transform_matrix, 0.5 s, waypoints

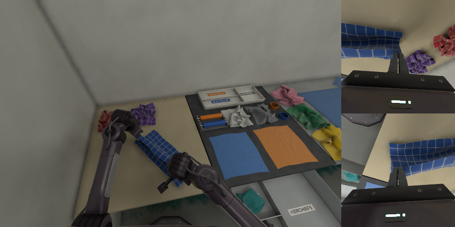R 349 -46 926, 24 -8 -97, 66 75 10, 2. L 557 184 925, 30 -5 -95, 61 78 15, 3. Base. Head 0 49. Camera 133 0 1565, 66 0 -75, 0 -100 0
right matrix: -0.714 0.658 0.241 0.349 0.661 0.746 -0.079 -0.046 -0.232 0.103 -0.967 0.926; gripper: 0.002
left matrix: -0.734 0.608 0.302 0.557 0.624 0.780 -0.051 0.184 -0.267 0.151 -0.952 0.925; gripper: 0.003
base: 0.000 0.000 0.000
head: 0.001 0.849

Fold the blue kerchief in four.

right matrix: -0.702 0.654 0.282 0.305 0.656 0.748 -0.101 -0.012 -0.277 0.114 -0.954 0.939; gripper: 0.003
left matrix: -0.734 0.607 0.307 0.516 0.625 0.779 -0.045 0.221 -0.266 0.158 -0.951 0.938; gripper: 0.004
